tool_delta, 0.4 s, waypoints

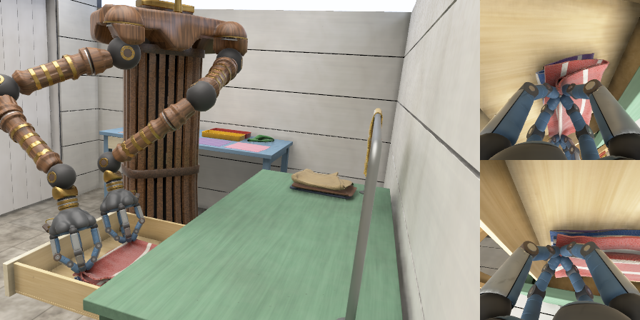R -436 599 1045, 33 90 -30, 89 -18 43, 8, tips 0 -13 175, 14 0 176, -1 14 175, -10 0 174. L -360 599 1258, 33 89 -30, 89 -18 43, 11, tips 0 18 176, 13 -2 174, 0 -13 175, -11 2 174. Base. Camera 1343, 2 22 98, 100 -7 0

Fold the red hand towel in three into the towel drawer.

R504496501500500500493t500503498i492501496m501492496r505500497 L503498501500500500489t500495497i495503498m499508495r506497497 B500500500
